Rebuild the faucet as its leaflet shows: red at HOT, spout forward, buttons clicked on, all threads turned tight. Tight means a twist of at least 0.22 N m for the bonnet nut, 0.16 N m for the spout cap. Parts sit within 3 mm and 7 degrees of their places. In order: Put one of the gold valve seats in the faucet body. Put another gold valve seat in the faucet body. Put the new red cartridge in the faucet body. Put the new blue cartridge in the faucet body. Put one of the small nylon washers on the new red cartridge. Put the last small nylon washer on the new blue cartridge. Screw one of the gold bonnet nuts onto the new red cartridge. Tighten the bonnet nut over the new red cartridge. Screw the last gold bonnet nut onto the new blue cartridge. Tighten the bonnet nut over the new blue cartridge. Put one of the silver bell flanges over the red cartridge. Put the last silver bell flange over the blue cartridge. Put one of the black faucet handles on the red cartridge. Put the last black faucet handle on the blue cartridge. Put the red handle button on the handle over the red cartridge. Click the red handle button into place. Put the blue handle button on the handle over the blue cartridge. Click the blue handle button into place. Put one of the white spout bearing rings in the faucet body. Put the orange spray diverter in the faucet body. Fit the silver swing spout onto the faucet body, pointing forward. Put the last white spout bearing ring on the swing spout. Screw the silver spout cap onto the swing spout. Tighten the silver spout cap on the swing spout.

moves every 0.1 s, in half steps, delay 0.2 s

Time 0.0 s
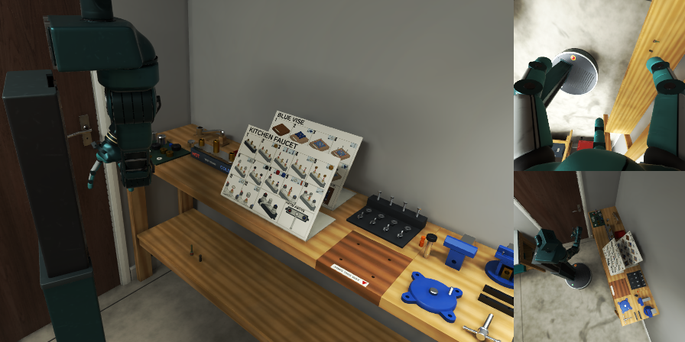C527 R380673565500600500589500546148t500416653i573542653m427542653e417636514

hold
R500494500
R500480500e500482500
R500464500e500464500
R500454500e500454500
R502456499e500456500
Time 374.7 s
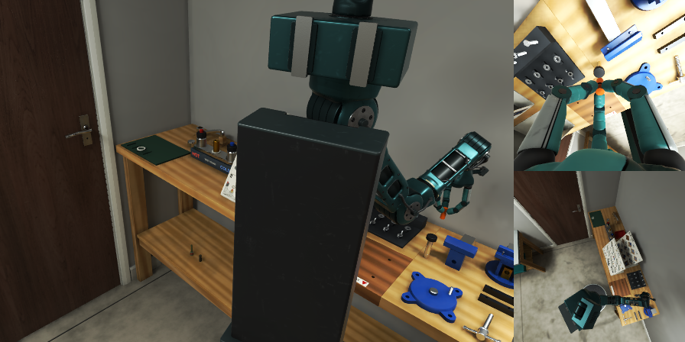C527 R655645494500600501467501406009t500488652i511507652m489506652e596617451

R509474392498522500500
R507474392498524502500
R505474392498524502500
R501474390498526500500
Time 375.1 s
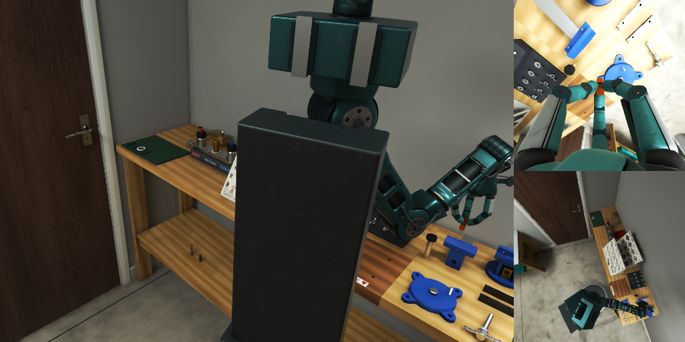C527 R657639471500600501451501413009t500488652i511507652m489506652e596620441

R497476389500526500500
R495478391500526500500
R491480391498528502500
R487480390498528502500
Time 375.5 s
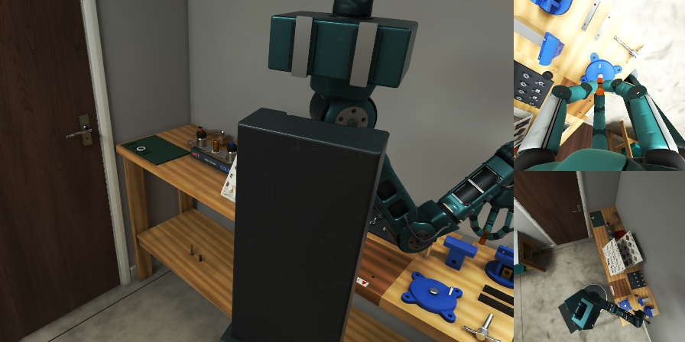C527 R656634447501600501435501424009t500488652i511507652m489506652e596621430

R487482392500528500500
R486484398500528500500m513493493
R487486408498524502500
R491488431498518502500
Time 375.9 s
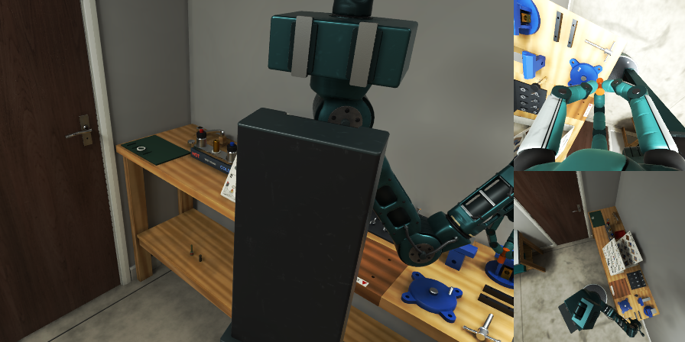C527 R653630424500600501421501439009t500488652i511507652m489506652e596622419

R494492457498512500500
R498496482
hold
R500500500
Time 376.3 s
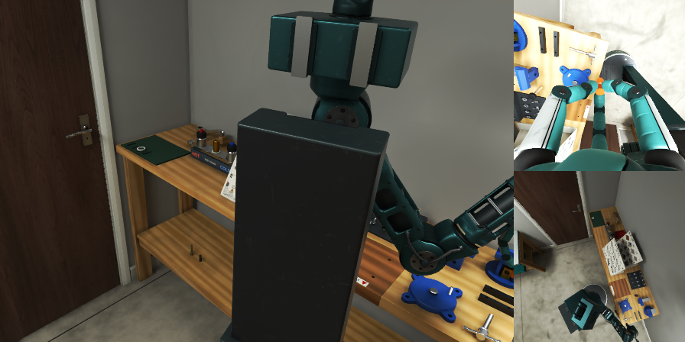C527 R652628414500600500415500447009t500488652i511507652m489507652e595621415

hold
hold
B500500504
B500500511
B500500520
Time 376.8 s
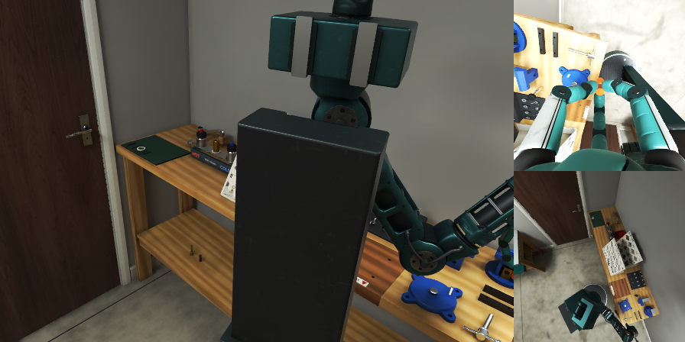C527 R652628414500600500416500446009t500488652i511507652m489507652e595621415

B500500528
R500498502 B500500536
R500498502 B500500544
R500500502 B500500551
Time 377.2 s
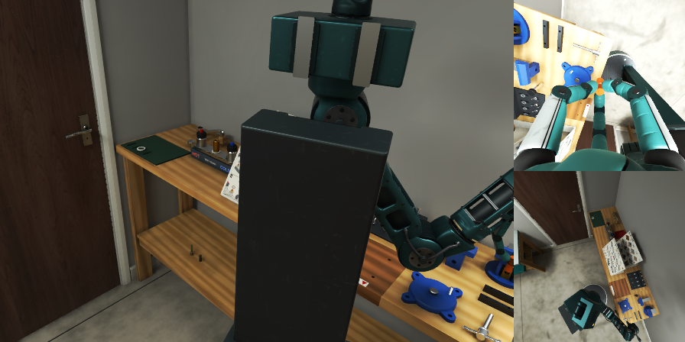C527 R651628423500600500420500440009t500488652i511507652m489507652e595621419

B500500557
R500500502 B500500563
B500500568
B500500572
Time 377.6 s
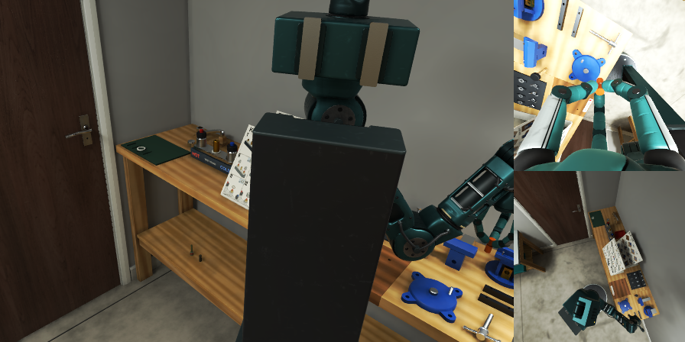C527 R648628442500600500431500428009t500488652i511507652m489507652e592621429

B500500577
B500500580
B500500583
R497500501 B500500584
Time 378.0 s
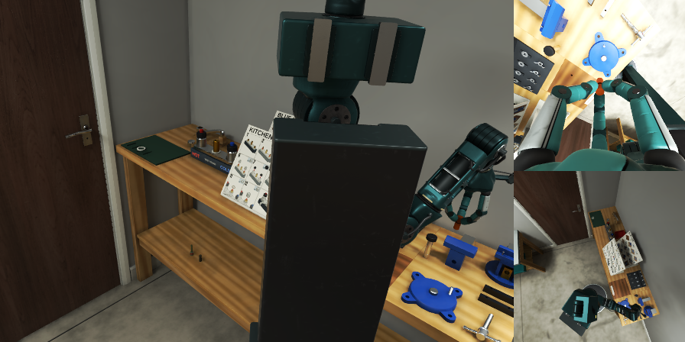C527 R637628465500600500449500414009t500488652i511507652m489507652e587621440

B500500586
B501500587
B501500586
B500500584
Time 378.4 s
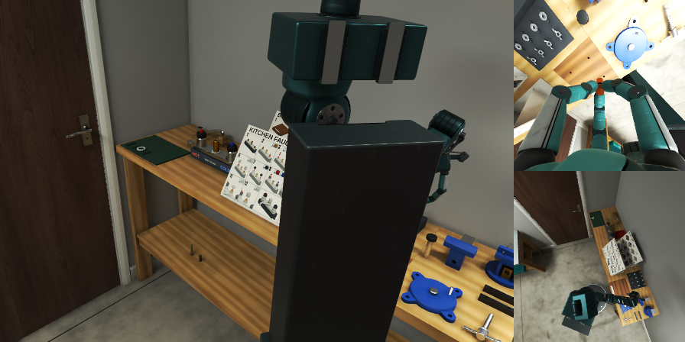C527 R620628489500600500472500404009t500488652i511507652m489507652e577621452

B500500581
B500500578
B500500574
B500500570
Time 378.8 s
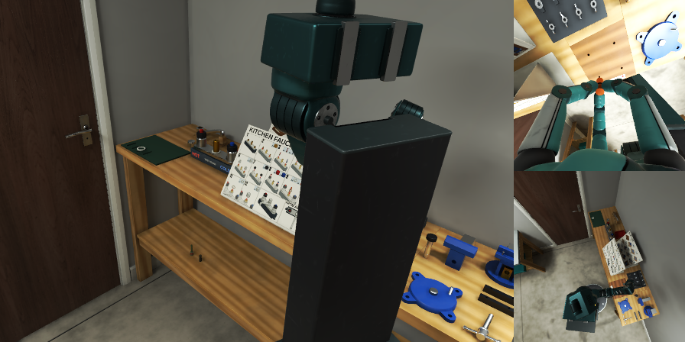C527 R598628506500600500495500400009t500488652i511507652m489507652e565621460

B500500565
R502500499 B500500559
B500500552
B500500545
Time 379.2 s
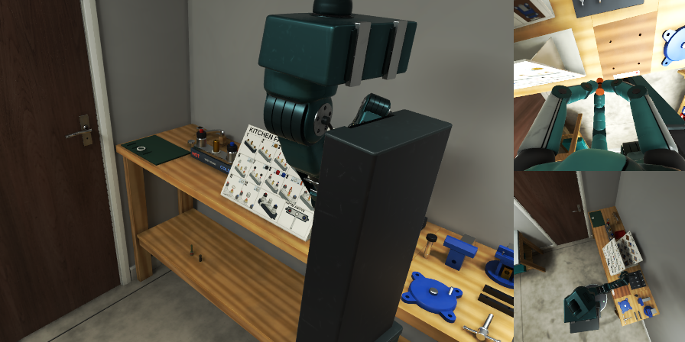C527 R578628516500600500515500401009t500488652i511507652m489507652e555621465

B500500538
B500500531
B500500523
B500500514
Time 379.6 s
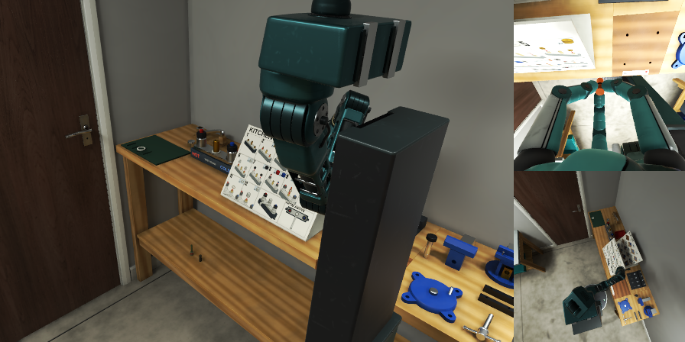C527 R565628520500600500526500404009t500488652i511507652m489507652e548621467

R502500500
hold
hold
hold
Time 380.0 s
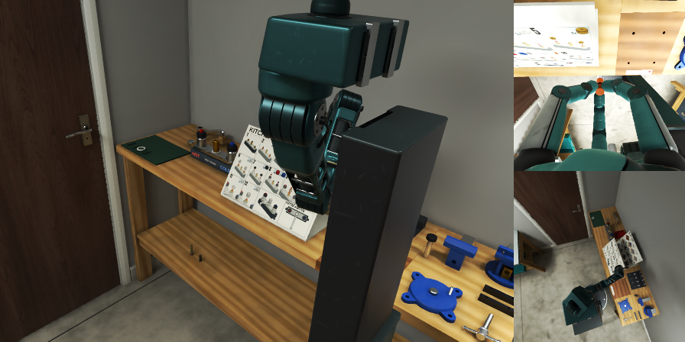C527 R563628521500600500529500404009t500488652i511507652m489507652e547621467

hold
hold
B501500500
B504500500
B509500500
